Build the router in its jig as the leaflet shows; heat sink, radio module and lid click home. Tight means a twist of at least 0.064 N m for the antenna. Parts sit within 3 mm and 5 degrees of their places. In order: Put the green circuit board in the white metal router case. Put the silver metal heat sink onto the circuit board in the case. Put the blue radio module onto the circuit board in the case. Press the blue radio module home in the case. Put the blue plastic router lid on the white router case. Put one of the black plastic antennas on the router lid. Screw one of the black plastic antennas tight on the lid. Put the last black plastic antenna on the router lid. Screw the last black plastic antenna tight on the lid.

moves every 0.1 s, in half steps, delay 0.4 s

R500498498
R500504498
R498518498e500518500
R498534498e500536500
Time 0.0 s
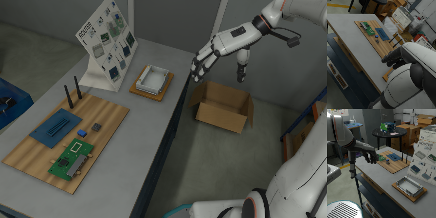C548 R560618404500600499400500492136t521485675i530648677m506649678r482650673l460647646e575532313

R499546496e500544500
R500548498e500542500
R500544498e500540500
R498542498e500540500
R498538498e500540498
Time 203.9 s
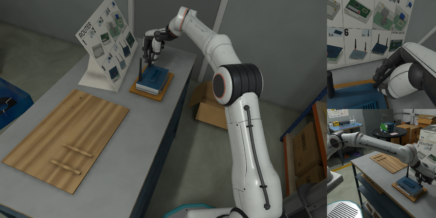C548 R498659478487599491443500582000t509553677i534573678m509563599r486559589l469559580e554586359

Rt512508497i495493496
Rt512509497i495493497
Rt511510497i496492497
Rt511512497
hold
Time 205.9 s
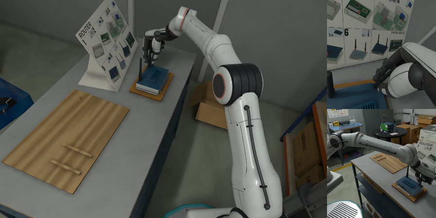C548 R498659478487599491443500582000t509554677i533573678m509563599r486559589l469559580e554586359

Rt512509497i495493496
Rt512510497i496492497
Rt511511497i497491497
hold
Rt505500499i498502500
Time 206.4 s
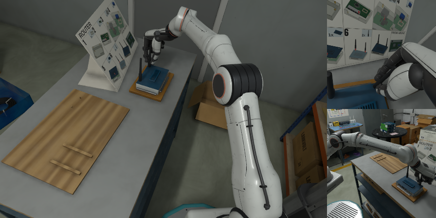C548 R498659478487599491443500582000t515549677i528577678m509563599r486559589l469559580e554586359

Rt503497499i499505500
Rt502496500i499505500
Rt497497500i503503500
Rt490501500i508500500
Rt486505500i512496500
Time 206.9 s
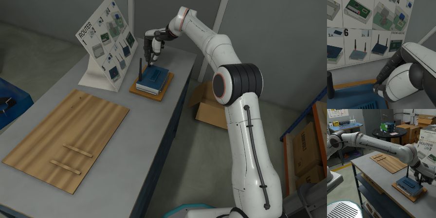C548 R498659478487599491443500582004t522546677i523580679m509563599r486559589l469559580e554586359

Rt487508500i511493500
Rt495508500i505492500
Rt503509499i498491498
Rt509510499i495489497
Rt511507499
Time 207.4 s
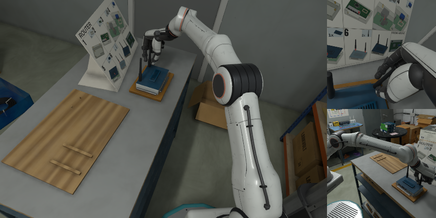C548 R498659478487599491443500582002t508548677i535579679m509563599r486559589l469559580e554586359

Ri497494498
Rt510506499i496494498
Rt510507498i495494497
Rt511507498i495494497
Rt511508497i495493496
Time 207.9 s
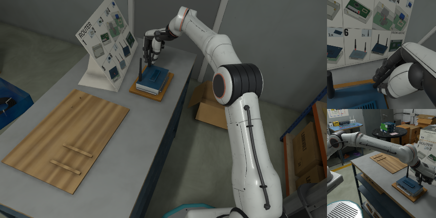C548 R498659478487599491443500582000t510553677i534573678m509563599r486559589l469559580e554586359

Rt512509497i496492496
Rt512511497i496492497
Rt511512497i498491497
Rt506501499i498501500
Rt503498499i499503500
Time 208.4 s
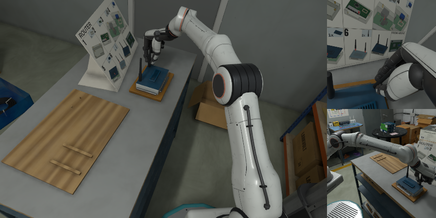C548 R498659478487599491443500582000t514549677i526577678m509563599r486559589l469559580e553586359

Rt502496500i499505500
Rt500497500i501504500
Rt493499500i506502500
Rt487504500i511497500
Rt486507500i513493500
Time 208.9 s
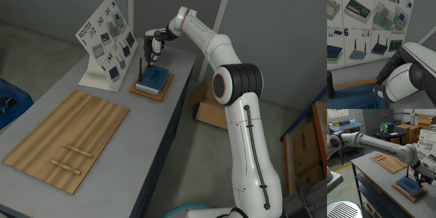C548 R498659478487599491443500582005t522545677i522581679m509563599r486559589l469559580e554586359

Rt492508500i508493500
Rt500509499i501492498
Rt507510499i496490497
Rt509511499i494489497
Rt510507499i496494498
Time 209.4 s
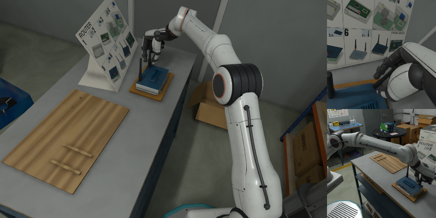C548 R498659478487599491443500582000t507550677i537577679m509563599r486559589l469559580e554586359

Rt510506499i496494498
R500500498t511506498i497494497
Rt511507498i496494497
Rt511508497i495494496
Rt512509497i495493497
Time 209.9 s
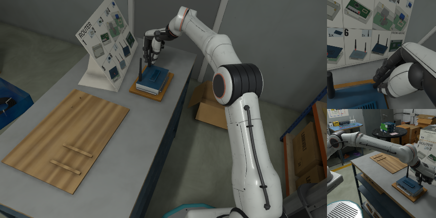C548 R498659478487599491443500582000t510552677i533573678m509563599r486559589l469559580e554586359

Rt512510497i496492497
Ri497491497
Rt510512497
Rt505500499i499502500
Rt503497499i499505500
